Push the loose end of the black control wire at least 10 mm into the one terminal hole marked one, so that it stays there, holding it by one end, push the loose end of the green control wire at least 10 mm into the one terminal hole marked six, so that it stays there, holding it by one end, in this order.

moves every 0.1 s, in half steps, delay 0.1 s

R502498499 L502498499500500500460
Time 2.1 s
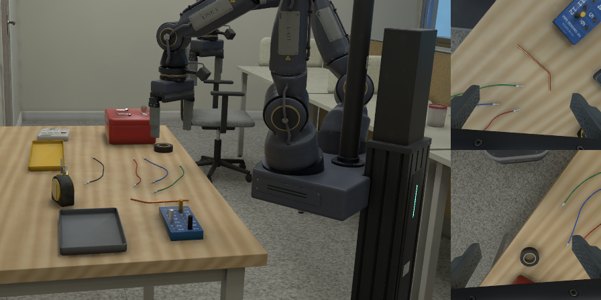C514 R488564718500600499442500418110e563492736 L471582619500600500443500418110e536483601

L491504507500494500460
L476510517500486500460
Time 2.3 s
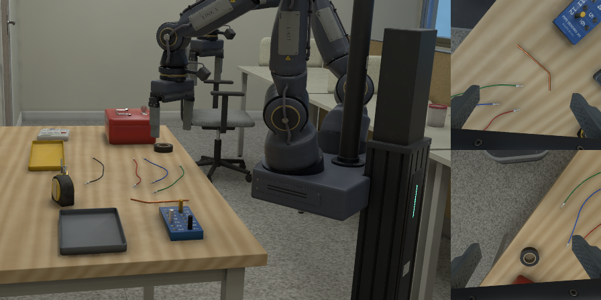C514 R488564718501600499442500418110e563492736 L470582620500600500444500417109e534483601

R502500501 L455520532500470500500
L437530543500452500460
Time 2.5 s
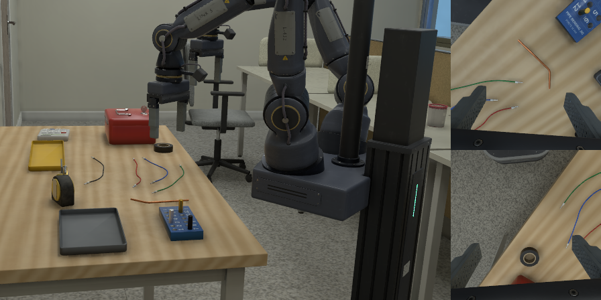C514 R488564718501600499442500418110e563492736 L466584623500600500452500412080e528483602

L430534545500440500460
L432532544501434502462
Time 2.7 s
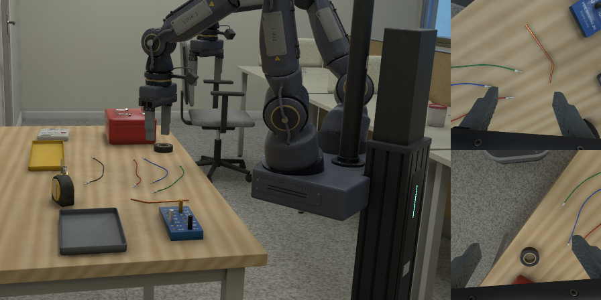C514 R488564718501600499442500418110e563492736 L460587626501600500466500406058e523484603

L437530541499432502500
L439530540499430502500
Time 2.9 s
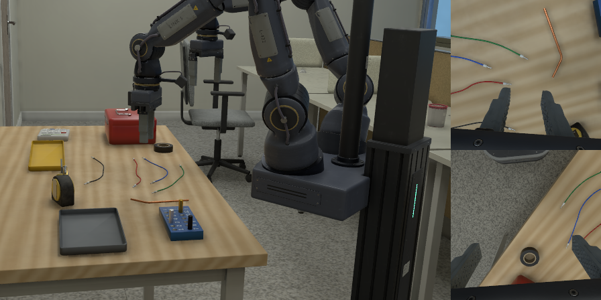C514 R488564718501600499442500418110e563492736 L451591632500600500495500400028e510487606

L440532538501430502500
L442532537501430502500
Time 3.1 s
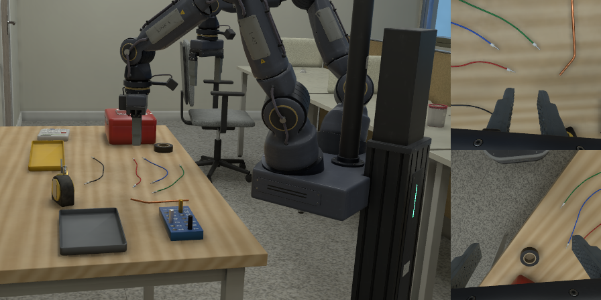C514 R488564718501600499442500418110e563492736 L446594635500600500514500401028e506489608

L442534537500430500500
L441536535500432500500
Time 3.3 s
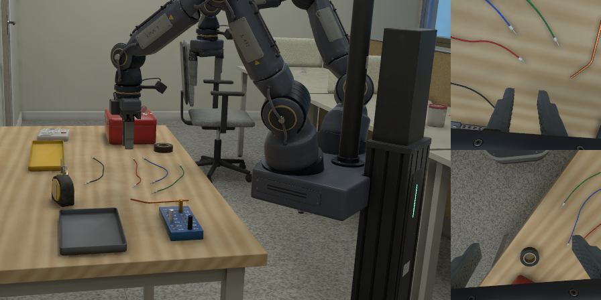C514 R488564718501600499442500418110e563492736 L440597639500600500539500408028e499491611

L437542534501434502500
L433548536501434502500
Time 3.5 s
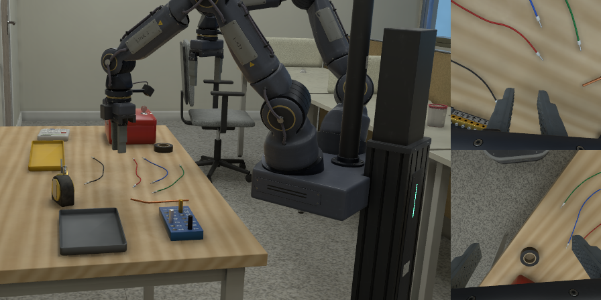C514 R488564718501600499442500418110e563492736 L434601642501600500559499420028e492495616

L436552533501442502500
L447552525501454502500
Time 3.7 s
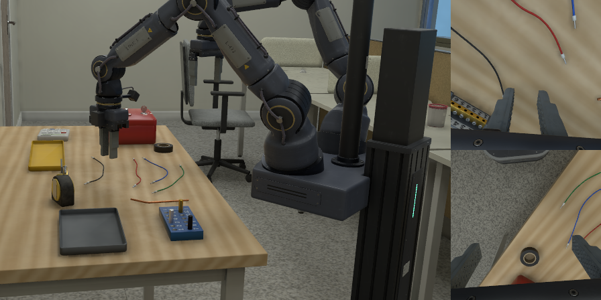C514 R488564718501600499442500418110e563492736 L425608647501600500579499439028e482502623

L465546514499472502500
L478536504499488502500
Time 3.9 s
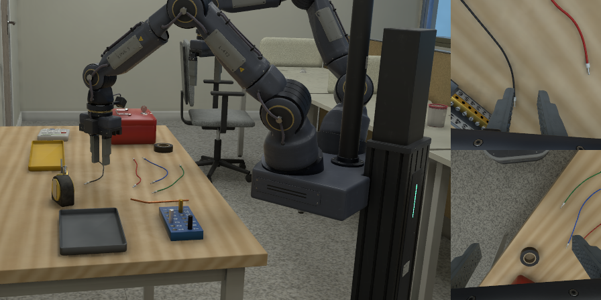C514 R488564718501600499442500418110e563492736 L421612648501600500585499447028e480505625

L491522498
hold
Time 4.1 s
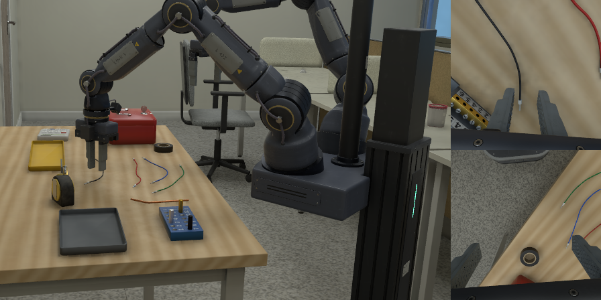C514 R488564718501600499442500418110e563492736 L419617648500600499586499450028e476509627

L502500499
hold
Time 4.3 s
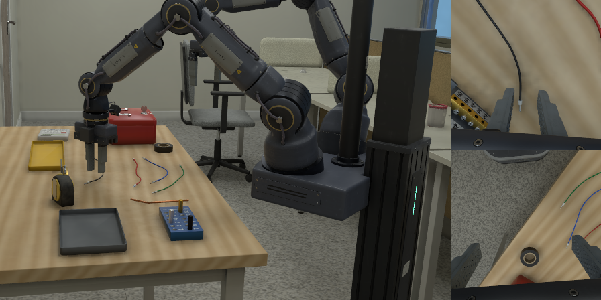C514 R488564718501600499442500418110e563492736 L419617648500600500586500450028e476509627

hold
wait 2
L504494501
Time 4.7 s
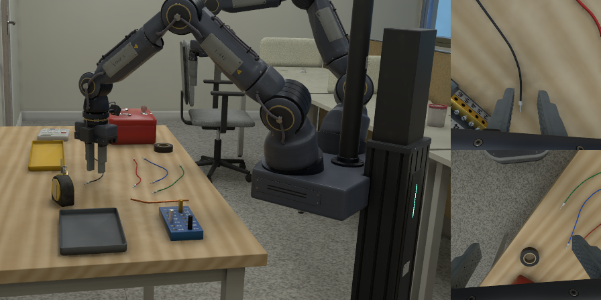C514 R488564718501600499442500418110e563492736 L419617648500600500586500449028e476509627

hold
hold
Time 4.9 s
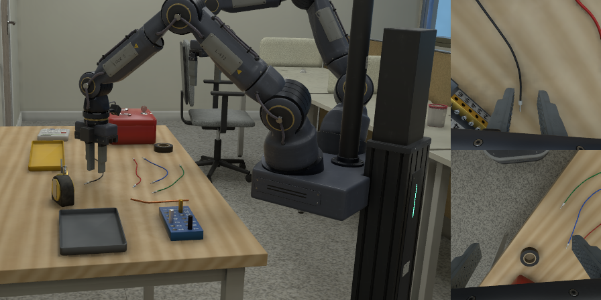C514 R488564718501600499442500418110e563492736 L419616648500600500586500449028e476509627

hold
L495510497500494500500
L490520494500490500500
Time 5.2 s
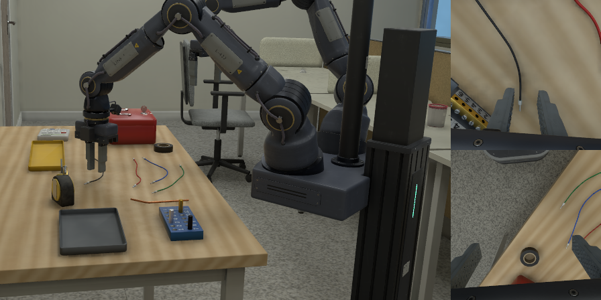C514 R488564718501600499442500418110e563492736 L419616648500600500586500449028e477508627

L488524495502490499500
L493518496502492499500
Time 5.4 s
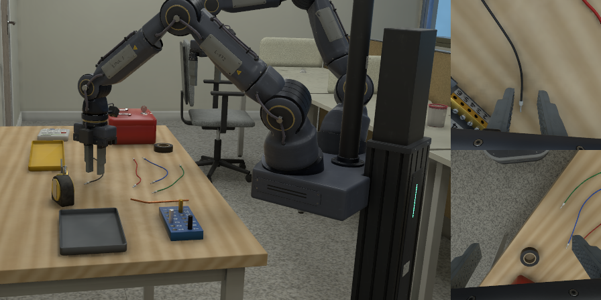C514 R488564718501600499442500418110e563492736 L418619648500600500588500453028e475510628

L498510499
hold
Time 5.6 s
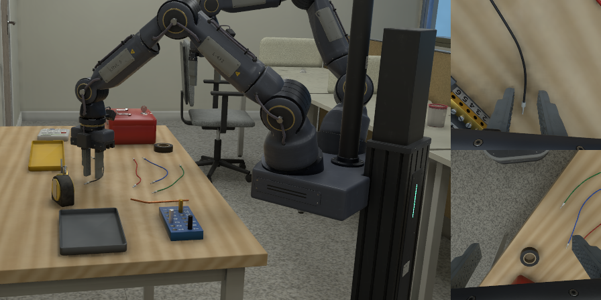C514 R488564718501600499442500418110e563492736 L417621647500600501589500455028e474512628

hold
hold
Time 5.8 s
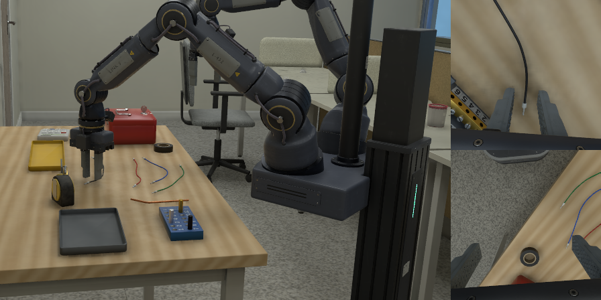C514 R488564718501600499442500418110e563492736 L417621647500600501590500456028e473512628

L501500498502500499487
L501502496507500496500
L499504496509500495500
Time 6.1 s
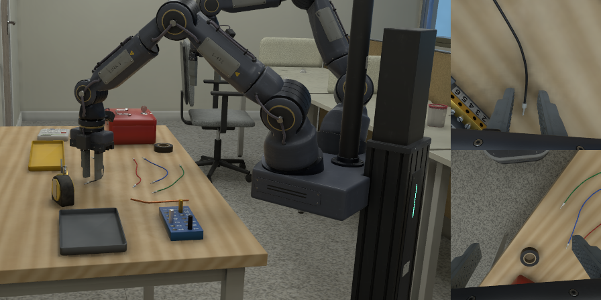C514 R488564718501600499442500418110e563492736 L416622647501600501590500456028e473513628

L499506496
L499508496
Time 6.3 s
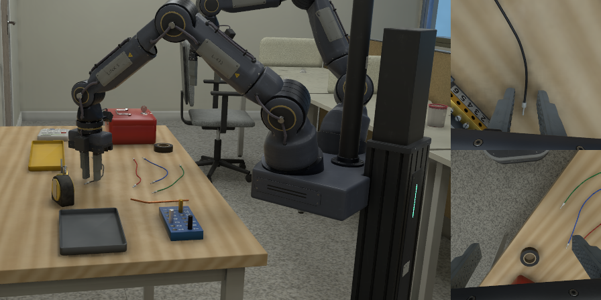C514 R488564718501600499442500418110e563492736 L416622647503600504590500456019e473514626

L501508496
L500508494
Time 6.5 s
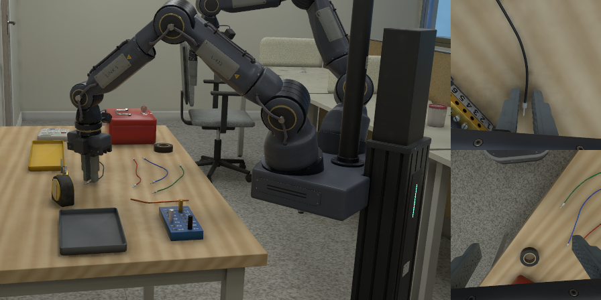C514 R488564718501600499442500418110e563492736 L416623646503600505590500456015e472515625

L500508494
L502498499
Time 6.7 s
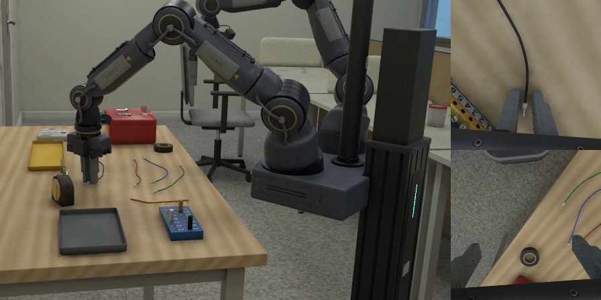C514 R488564718501600499442500418110e563492736 L416624646503600505590500456014e472515625

L502498499500500500500
L502498501
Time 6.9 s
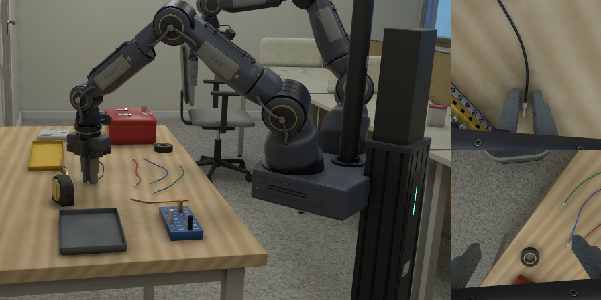C514 R488564718501600499442500418110e563492736 L416624646503600505590500456015e472515625

hold
hold
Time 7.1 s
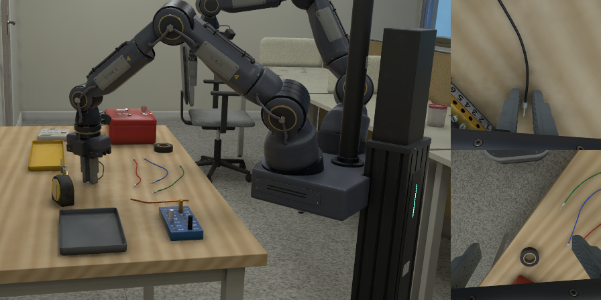C514 R488564718501600499442500418110e563492736 L416624646503600505590500456015e472515625

hold
L502498501500500500485
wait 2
L502498499
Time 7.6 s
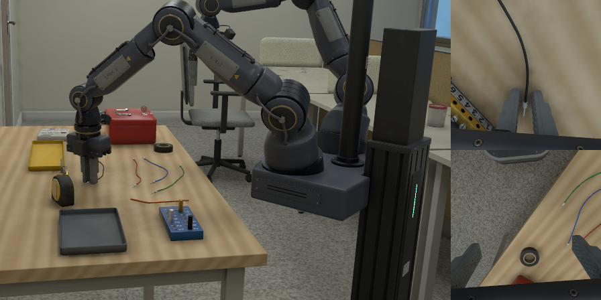C514 R488564718501600499442500418110e563492736 L416624646503600505590500456006e472515625

hold
hold
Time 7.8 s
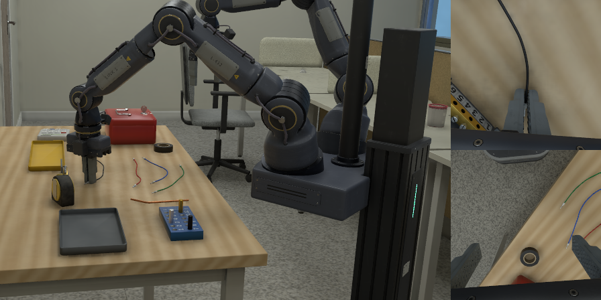C514 R488564718501600499442500418110e563492736 L416624646503600505590500456004e472515625

hold
L502488501499500502500
L504476501495500504500
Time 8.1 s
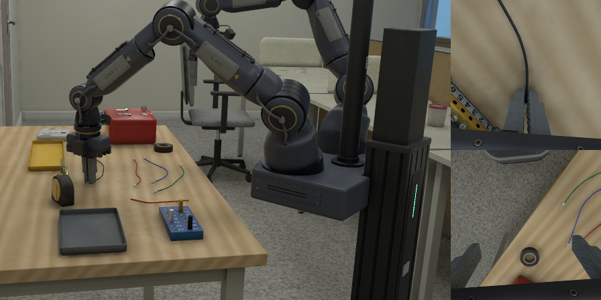C514 R488564718501600499442500418110e563492736 L416624646503600505590500456004e472515625

L506468500493500504500
L512468499493500504500
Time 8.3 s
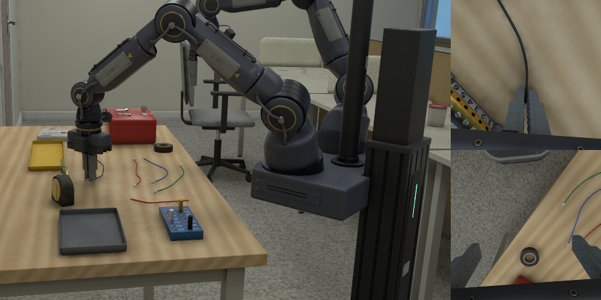C514 R488564718501600499442500418110e563492736 L416621646501600503590500456004e473513625

L512476499494500502500
hold
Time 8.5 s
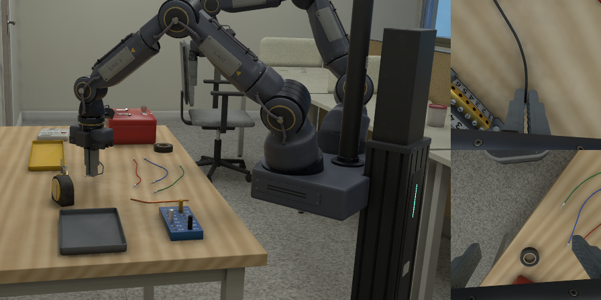C514 R488564718501600499442500418110e563492736 L417618646500600501590500456004e475510627

hold
hold
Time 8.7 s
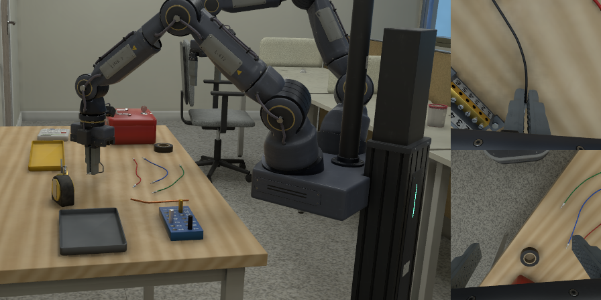C514 R488564718501600499442500418110e563492736 L417618646500600500590500456004e475510627

L500498500501510502500
L496500499501522502500
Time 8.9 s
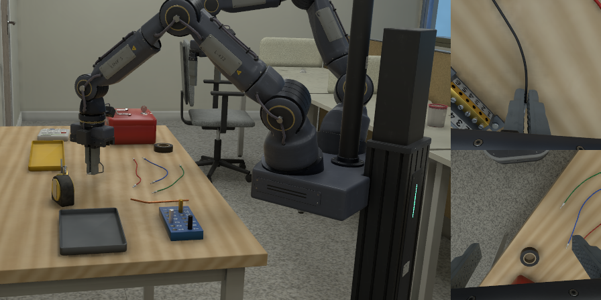C514 R488564718501600499442500418110e563492736 L417618646500600500589500453004e475510627

L494502500500536500500
L492504500500546500500
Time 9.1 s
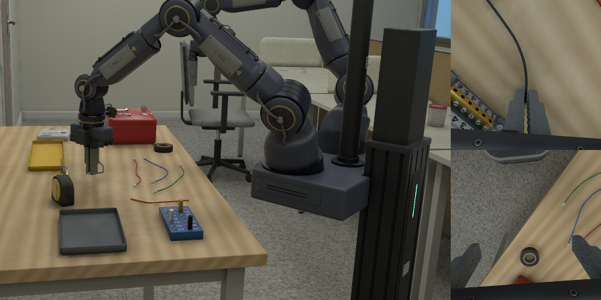C514 R488564718501600499442500418110e563492736 L416618645500600500585500447004e475510626

L491502498500554500500
L491502498500556500500
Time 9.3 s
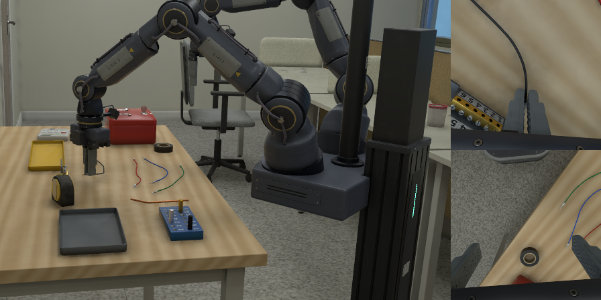C514 R488564718501600499442500418110e563492736 L415619645500600500574500432004e474511625

L491500498500554500500
L491500498501552502500
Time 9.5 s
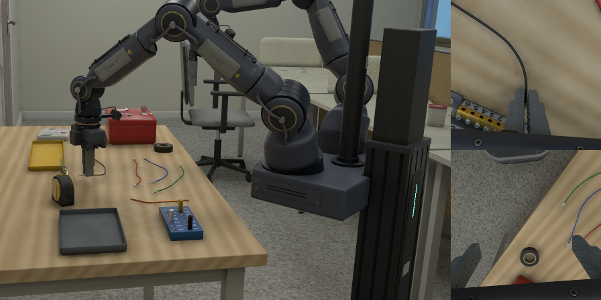C514 R488564718501600499442500418110e563492736 L414619645500600500559500419004e473513624

L493500498501546502500
L493500498500536500500
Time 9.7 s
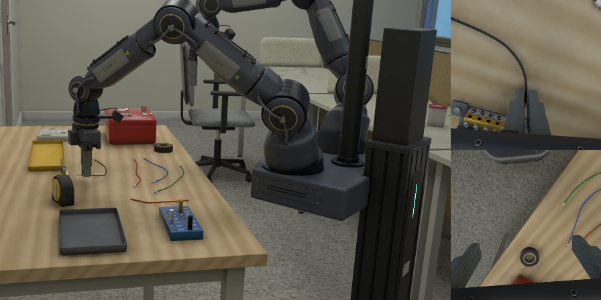C514 R488564718501600499442500418110e563492736 L413619645500600500543501410004e473514623

L494500500500526500500
L496500499500516500500
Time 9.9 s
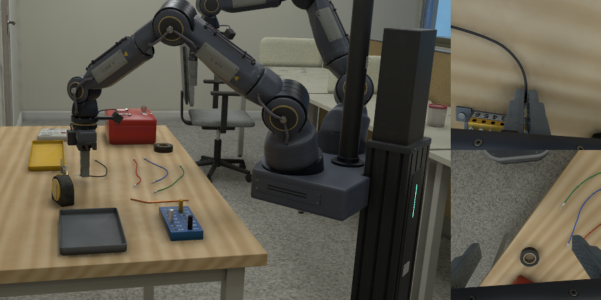C514 R488564718501600499442500418110e563492736 L412619645500600500532500405004e472515622

L498500499500508500500
hold
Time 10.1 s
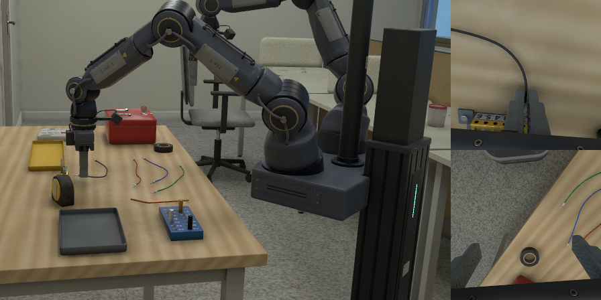C514 R488564718501600499442500418110e563492736 L411620644500600500527500404004e471516621

hold
hold
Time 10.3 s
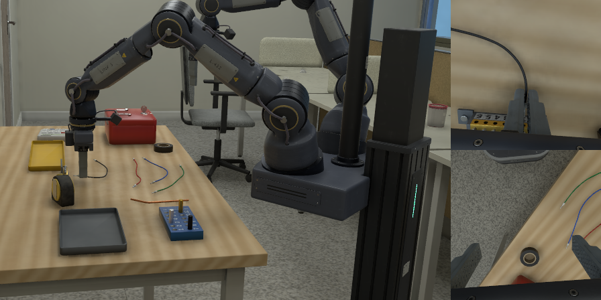C514 R488564718501600499442500418110e563492736 L411620644500600500526500404004e471516621

L500496500
L496496499
L493496498
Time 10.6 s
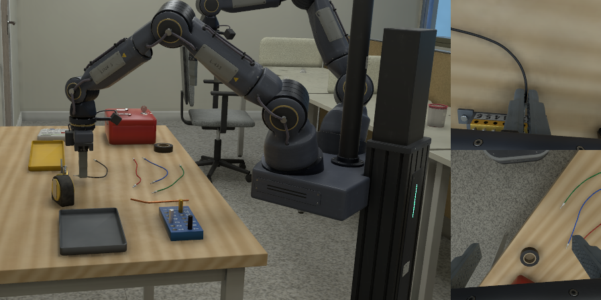C514 R488564718501600499442500418110e563492736 L411620644500600500526500404004e471516621

L493498498
L493498498
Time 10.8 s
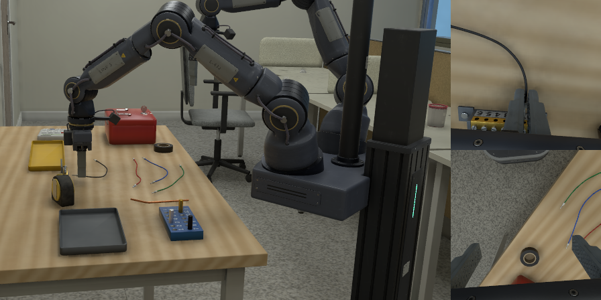C514 R488564718501600499442500418110e563492736 L410620644500600500526500404004e471516621

L493498498
L495498497500504500500
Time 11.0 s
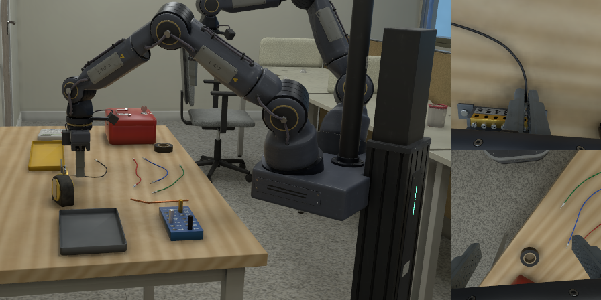C514 R488564718501600499442500418110e563492736 L409620644500600500527500404004e470517621

L495498495500508500500
L493498496498514501500
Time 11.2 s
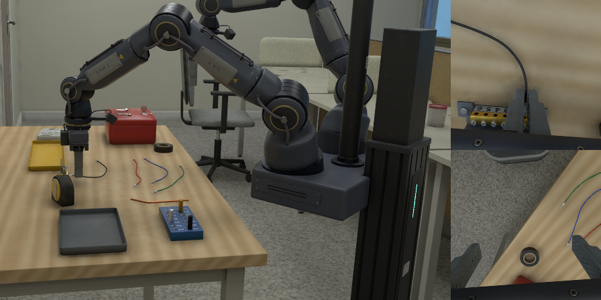C514 R488564718501600499442500418110e563492736 L408620643500600500525500403004e470518621

L492498494498518501500
L495498495501518502500
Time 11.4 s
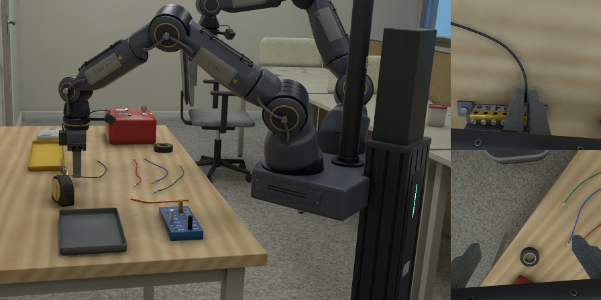C514 R488564718501600499442500418110e563492736 L407620643500600500519500402004e469519621

L495496495501516502500
L495496495500512500500
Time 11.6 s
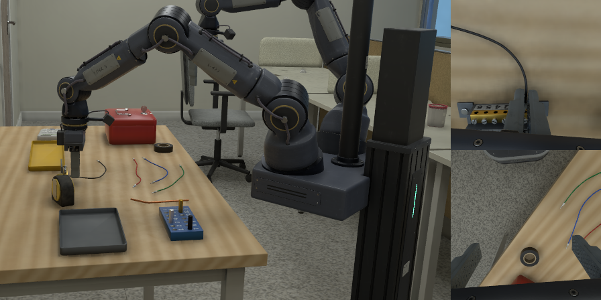C514 R488564718501600499442500418110e563492736 L406620642500600500515500401004e469519620

L493498498
L494498500500502500500
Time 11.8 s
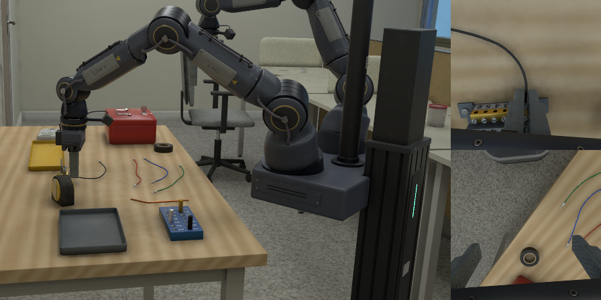C514 R488564718501600499442500418110e563492736 L406620642500600500510500400004e469520620

L493498498
L502498499
